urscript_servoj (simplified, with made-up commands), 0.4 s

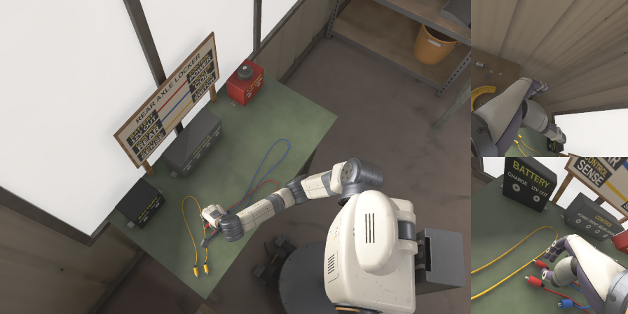R joints 24 9 -40 99 -16 -100 78, 547 -111 783, 9 5 -99, 73 -68 3, 21, tips 15 30 124, 23 66 125, 6 66 125, -10 40 65, -22 39 59. L joints 114 67 -55 124 76 -100 152, 471 280 1370, 79 -54 -29, -42 -82 39, 96, tips 15 12 123, 21 -106 124, 4 -106 125, -13 -107 122, -28 -104 102. Torso joints 678. Base. Camera 338 229 2265, 10 -39 -92, -99 -16 -4
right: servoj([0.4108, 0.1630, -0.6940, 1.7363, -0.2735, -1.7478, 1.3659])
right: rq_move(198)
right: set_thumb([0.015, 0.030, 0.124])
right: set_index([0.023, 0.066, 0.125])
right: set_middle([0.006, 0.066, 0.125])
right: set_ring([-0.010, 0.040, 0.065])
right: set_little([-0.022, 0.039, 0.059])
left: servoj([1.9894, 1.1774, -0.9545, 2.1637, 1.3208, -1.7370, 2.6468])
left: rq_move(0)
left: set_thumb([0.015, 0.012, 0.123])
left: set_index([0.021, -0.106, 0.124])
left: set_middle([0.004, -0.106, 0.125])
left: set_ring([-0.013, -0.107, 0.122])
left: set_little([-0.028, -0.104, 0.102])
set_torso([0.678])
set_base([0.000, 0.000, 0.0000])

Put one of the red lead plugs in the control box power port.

right: servoj([0.4006, 0.1798, -0.7066, 1.6967, -0.2586, -1.6943, 1.3881])
right: rq_move(219)
right: set_thumb([0.015, 0.033, 0.124])
right: set_index([0.023, 0.062, 0.126])
right: set_middle([0.006, 0.061, 0.126])
right: set_ring([-0.010, 0.040, 0.066])
right: set_little([-0.021, 0.039, 0.060])
left: servoj([1.9892, 1.1765, -0.9551, 2.1632, 1.3201, -1.7370, 2.6470])
set_base([0.000, 0.000, -0.0002])
